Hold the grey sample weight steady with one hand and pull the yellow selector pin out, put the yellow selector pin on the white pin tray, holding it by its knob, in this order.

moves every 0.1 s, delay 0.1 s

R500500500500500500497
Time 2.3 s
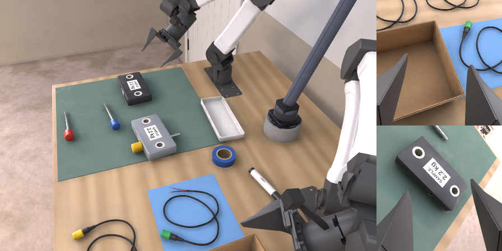C541 R472630482436557449424442530075 L524631322419559505507500600075

R500499498502498501500 L498493503497502500500
R501498494505495502494 L496483507493505499496
R501497490508491503500 L491481515485511498500
R501496487510489505492 L486488523477517497497
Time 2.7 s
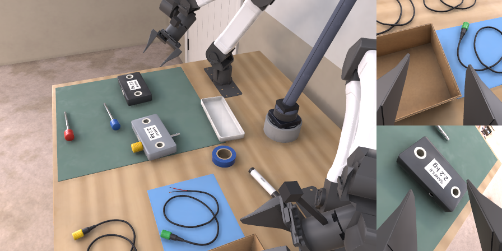C541 R473630481438558448423441526066 L524628324420560506511504599071

R500496484512486506500 L482495530472522497500
R501496482513484506493 L480495531468524498497
R501497480514483506500 L479496532467524498500
R501499480514483505493 L477496532468524498497
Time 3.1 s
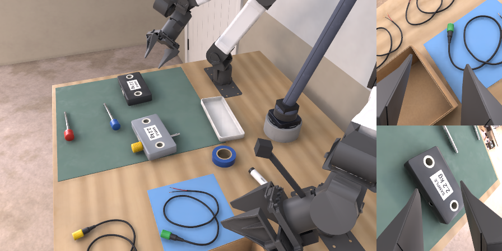C541 R474629474444562445424435503051 L518627336424565507539536585065

R501500479514482505500 L476496532469524498500
R501499480514482506493 L475495532470523498497
R501500480513482506500 L475495532471522499500
R502501480513481505494 L475498533473521498500
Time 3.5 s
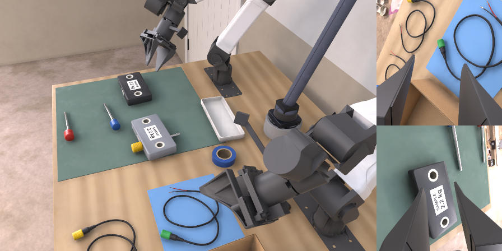C541 R474630466453569445431432476037 L511628349429570505563560550059

R501501480513481505500 L476499534474521498500
R501501480512481506494 L476500535476520497495
R502502480512481507500 L477501535477520496500
R502503481512481506494 L478502535478520496500
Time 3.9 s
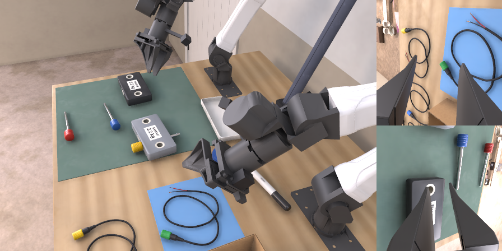C541 R475630459462574445444434450025 L503629362433575501574566510054

R501504481511481506500 L478503535478520496500
R500504481511480506496 L478504535479520495496
R501505481510480507500 L478505535480519495500
R501504480510479507495 L479506535481519495500
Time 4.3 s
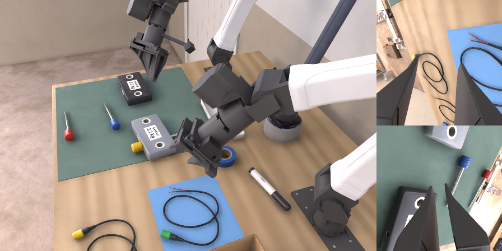C541 R476632452470579447463439430015 L496631375438578496576559473050

R501505481510480506500 L480507535481519494500
R500505481510480506500 L481507535481519493497
R500507481510479506500 L481508535482520493500
R501507481509479506497 L481509535482520493500
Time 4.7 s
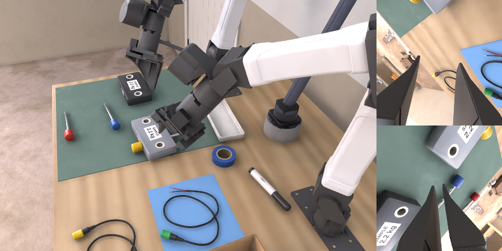C541 R477635445477583450488447416010 L489633388442581492569545443047

R502508482509480505500 L481510534482519493500
R502507484508480505495 L481511534482519493497
R501507485507482504500 L482511533483519492500
R501506488506484503500 L484511530484517493500
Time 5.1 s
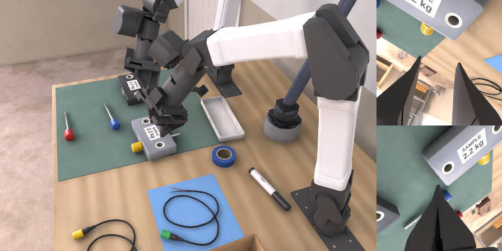C541 R478637438484587454513455411000 L482636401445583488555525420044

R501506490506487503500 L487510524487514494500
R500504493504490502500 L491509517490511495500
R500503495503494502500 L495506510493507497500
R499501498502497501500
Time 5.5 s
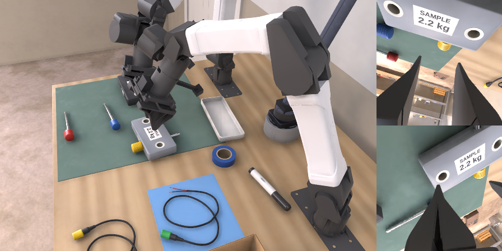C541 R478639435488589456527461412000 L478638409449585485542510410044

L499503502
R499500499 L499503501498501499500
hold
hold
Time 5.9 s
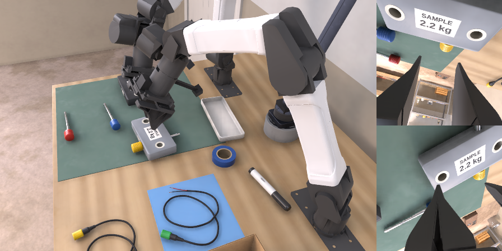C541 R478640435488589457528461412000 L478639409449585484541508409044

R498505494500499499500 L494504497499500500500
R497513486498500497500 L485507491499499501500
R494517480497501496500 L479511488499498502500
R493517479497502497500 L475514484498497502500
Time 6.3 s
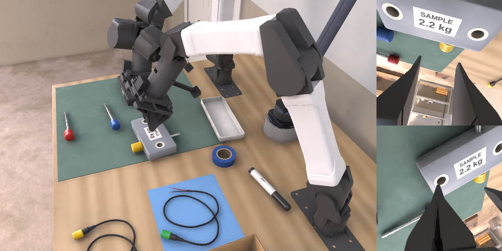C541 R478642432490589456527460412000 L475640408449584484542508410044

R496516486498501497500 L475516483
R501515493499500498500 L476517484498498501500
R504515498500500498500 L481520486498499501500
R505515501501500498500 L487524489498499500500
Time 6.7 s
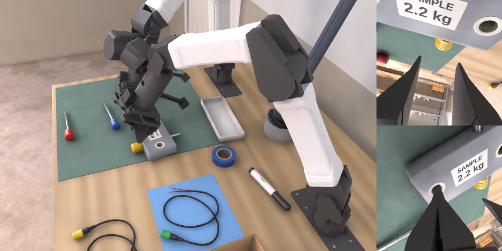C541 R476648429492589455525458413000 L468646402449584480545507411044

R507517505504500497500 L493526491498500499500
R509519510507500496500 L498528493
R515529520512500494500 L501526495498500498500
R522541533519500491500 L503524498
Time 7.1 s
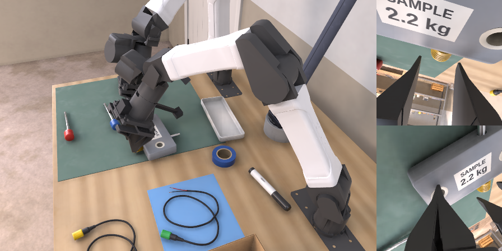C541 R476649429492589456525459412000 L465652401448583480545507411044

R525545538521500489500 L503519498
R525545538522500489500
R526545538
L501508498
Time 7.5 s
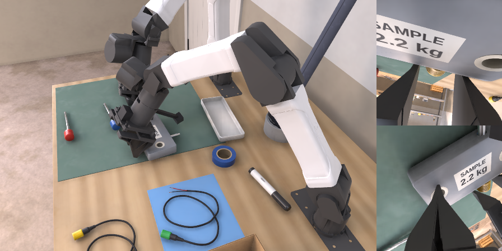C541 R476650430492590456525459412000 L465656401448583480545506411044

L501508498499500499492
L502507501
L503504507499500499462
L503503507
L504503505
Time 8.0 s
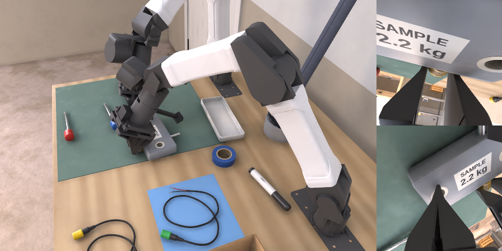C541 R476650430492590456525459412000 L465655402448583480545507411024

L495500500500498502500
L483494493499496507500
L471489485498494511500
L460484479498492514500
L450481473498491515500
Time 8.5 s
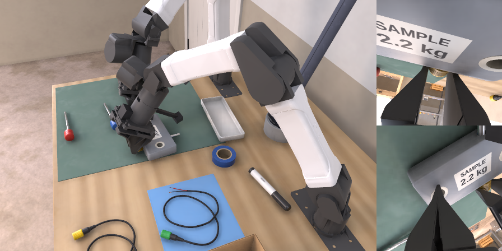C541 R476650430492590456525459412000 L464655401448582479545506411024

L443481470499491515500
L439481467
L437480465
L436480464
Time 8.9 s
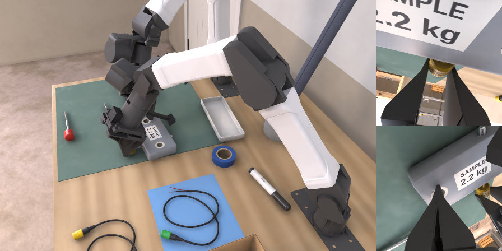C541 R476650430492590456525459412000 L458656398449583479545506411024

L437480464498492516500
L442483466498493514500
L448488470499495511500
L454493473499496507500
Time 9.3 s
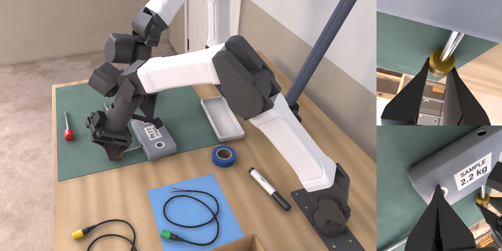C541 R476650430492590456525459412000 L449655394449583479545506411024

L466498482500499503500
L480503492499502499500
L490505499
L494506499
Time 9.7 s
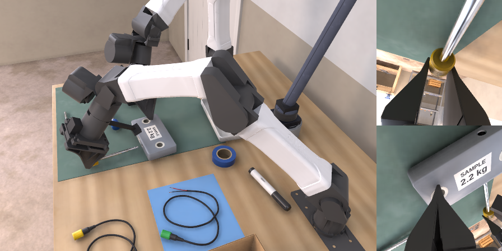C541 R476650430492590456525459412000 L438654387447582478547507412024

L497505500
hold
hold
R524543536520500490500 L498499500
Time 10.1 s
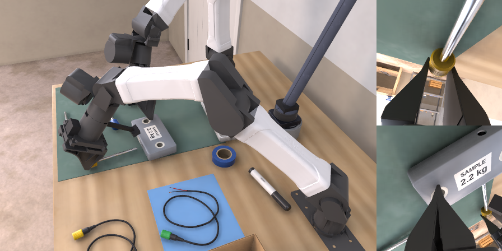C541 R476650430492590456525459412000 L437655387447582478547506412024

R519535527515500492500 L498490500
R513524516509500494500 L501479502500502499500
R507509506504500497500 L509462514501508501500
R502494498499500499500 L520453525501515503500
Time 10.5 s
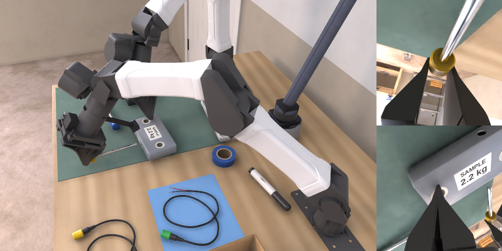C541 R476649429492589455525458412000 L437649388447582479545506411024

R498482501499500501500 L536458535501524503500
R495469506499501502520 L547470539501530503500
R488453511498503504500 L552482540501532503500
R481445518498507504540 L553489538500532503500
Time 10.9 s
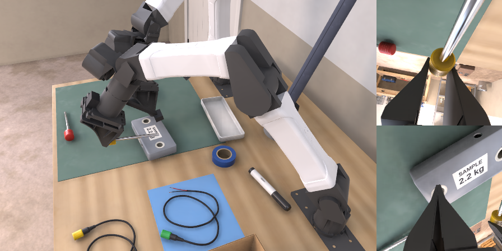C541 R477645431493590456523458412011 L451640399442581496517507402024

R475450526498511503538 L553491538500532503500
R473463531499513502535 L553492537500532503500
R477477529500512500500 L554492538501532503500
R483485522500509500500 L554492538501532503500
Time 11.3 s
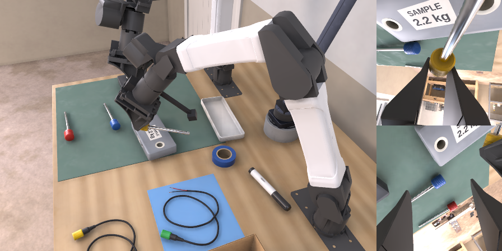C541 R468630440484589457511458410075 L471640412444581519477507403024

R490490512 L554492538501532503500
L553492538501532504500
L554495537501532503500
L554496536501532503500
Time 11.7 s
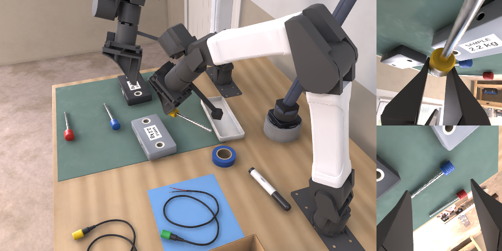C541 R465628445482589458506458409075 L491640426455580540440506420024

L554497536501532503500
L554496536501532503500
L551496534501530502500
L545496530501526501500
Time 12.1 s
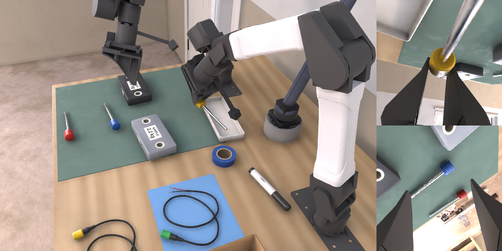C541 R465628445482589458506458409075 L512641438473580554414505450024

L535498524500520501500
L525499519500515500500
L513499513500509500500
L505499508
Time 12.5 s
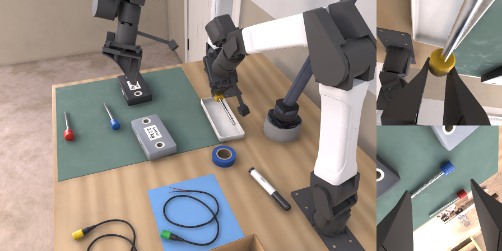C541 R465628445482589458506458409075 L524641445486580558404505471024

hold
hold
L498506511501501502500
L496513518501500503500
L496522519500499503500
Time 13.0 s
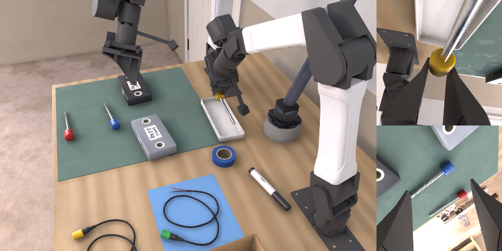C541 R465628445482589458506458409075 L524642447486580559404504473024

L497526515499499502500
L498524510
L499522507500500500500
L501520503
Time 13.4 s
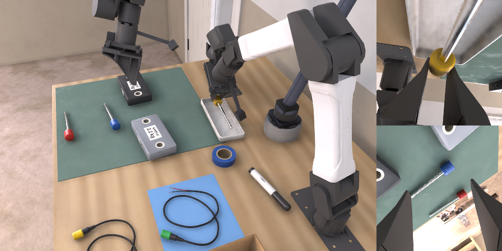C541 R465628445482589458506458409075 L523651452484580558404501472024

L502520500
L504520494497500499500
L506519492495500498500
L507518491495499497500
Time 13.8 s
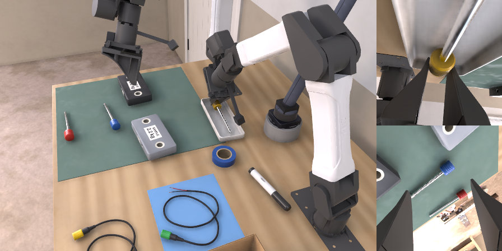C541 R465628445482589458506458409075 L523654452484580558404501472024

hold
hold
L507518491495500497515
hold
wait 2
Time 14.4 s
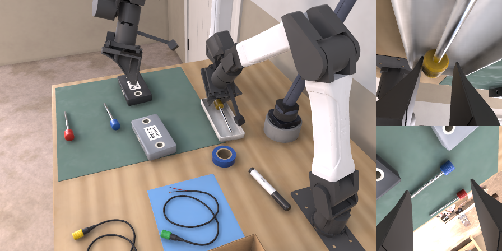C541 R465628445482589458506458409075 L523655452484580557404501472039

L505511494496500498500
L502492499499500500500
L499471503502500501510
L498456502503500502500
L496446501504500503522
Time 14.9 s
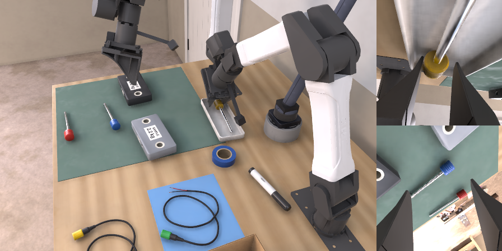C541 R465628445482589458506458409075 L524654451485581556404502472045

L496444498
L496447495504501503508
L498457493
L499469494502501501500
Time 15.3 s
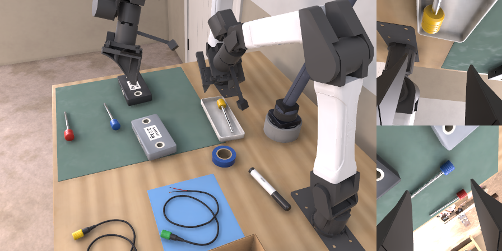C541 R465628445482589458506458409075 L523638450484580558404501472075

L500481496
L500487498
hold
hold
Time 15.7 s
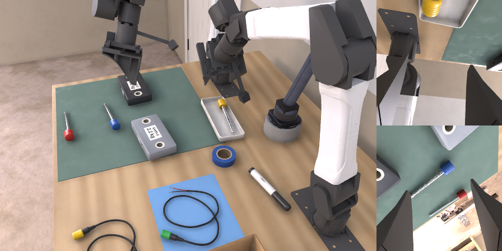C541 R465628445482589458506458409075 L523632448484580558404501472075

L498489501
hold
hold
hold
